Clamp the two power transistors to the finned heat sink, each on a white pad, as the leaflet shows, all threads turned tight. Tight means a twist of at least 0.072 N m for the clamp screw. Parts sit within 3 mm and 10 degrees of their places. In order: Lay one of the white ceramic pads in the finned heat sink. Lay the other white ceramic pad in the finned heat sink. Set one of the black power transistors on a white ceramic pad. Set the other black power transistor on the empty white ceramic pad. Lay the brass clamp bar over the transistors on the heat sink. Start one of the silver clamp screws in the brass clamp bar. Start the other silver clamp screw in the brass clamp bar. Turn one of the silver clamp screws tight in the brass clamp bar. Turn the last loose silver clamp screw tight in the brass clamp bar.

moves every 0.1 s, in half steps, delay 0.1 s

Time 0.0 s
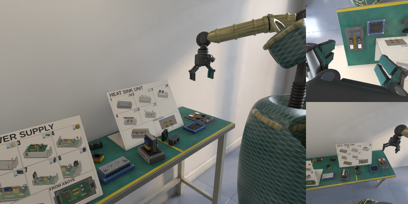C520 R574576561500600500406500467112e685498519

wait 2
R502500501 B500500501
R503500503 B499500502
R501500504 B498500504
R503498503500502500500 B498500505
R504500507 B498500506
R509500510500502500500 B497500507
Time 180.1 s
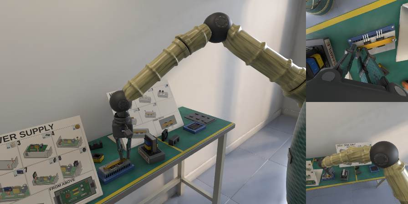C520 R469626440500600501403500476015e566503473

R489500490500384500500e493544551
R493500487500384500500e493544545
R497500486500384498500e493542539
R498502484500384498500e493540537
R500502485500386500500e494538534
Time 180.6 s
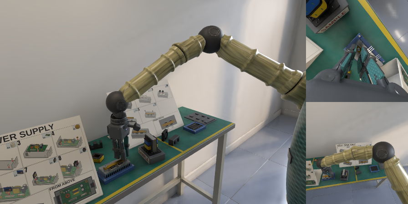C520 R467625438501600501477501403015e563515486

R502500485500388500500e495536530
R507500488500388500500e497534530
R509500487500388498500e499532529
R510500491500388498500e501532529
R511500493500390500500e501532529
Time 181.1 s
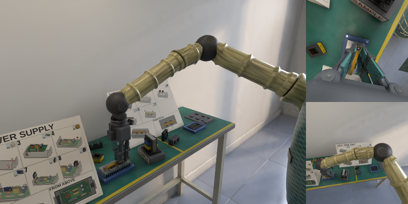C520 R468625434501600501581500441015e563526496

R514500497500390500500e504530530
R514500498500388498500e505528530
R515502500500390498500e505530528
R513502503500394500500e505528528
R512500507500394500500e507528529
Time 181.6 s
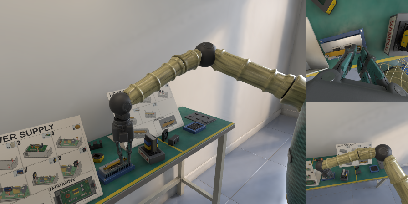C520 R472626434500600500592500539015e564534504

R511500510500394498500e506526525
R509502510500400498500e506526523
R504500507500418500500e504520517
R503500505500442500500e503514512
R501500504500470500500
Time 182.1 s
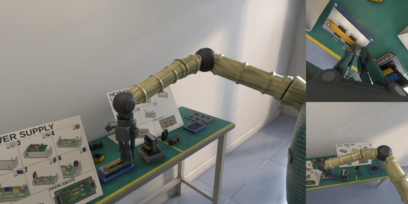C520 R474626436500600500529500596015e565540509

hold
hold
R501500496500524500485
R498502492500552500500e497488488
R495500489500578500500e494484483
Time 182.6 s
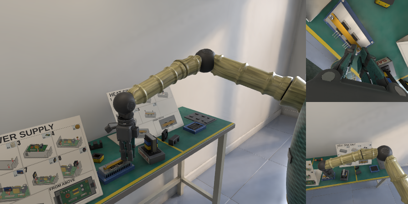C520 R474626436500600500528500596012e565539509

R493502489500596500500e493480479
R491502490500604500500e494476477
R490504492500606500500e494476475
R489504497500606500500e494476475
R487504499500608502500e495472472
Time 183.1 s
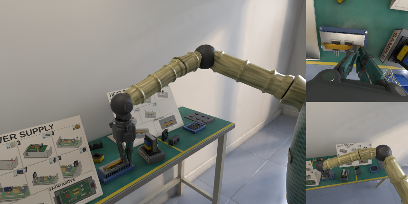C520 R471626433500600500595500532008e563533502

R488504501500610500500e495474472
R489506505500612500500e495474472
R489504507500612500500e497472472
R492504508500610500500e499470471
R494504510502610500500e499470471
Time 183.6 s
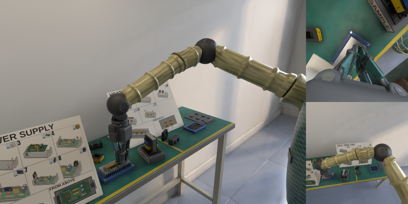C520 R468626434500600500582500443008e562526496

R497504511502610500500e500466469
R499504511500612500500e502466468
R501504512500614500500e504464466
R503504512502616500500e505460464
R505504513502616500500e505460462
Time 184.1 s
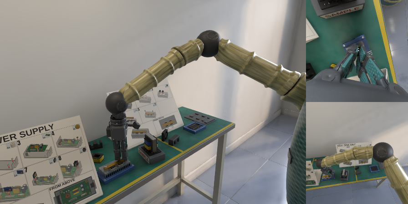C520 R467626438500600499481499402008e563515487

R507504511502608501500e506458457
R508504508502588500500e505466464
R505504505502560500500e503478470
R503504503502530500500
hold
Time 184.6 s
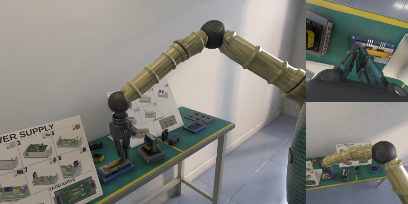C520 R468626440500600500418500442008e565508480

hold
R500502502500500500510
R500500500500496500507
R498498499502474500500
R495500495502448500500
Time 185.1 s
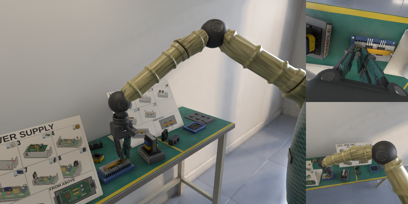C520 R468626440500600500418500443015e565508480

R494500491500420500500e492532533
R493498489500396500500e492542543
R493498489500386500500e491544539
R497498486500386500500e492540535
R502500483500386500500e493538531
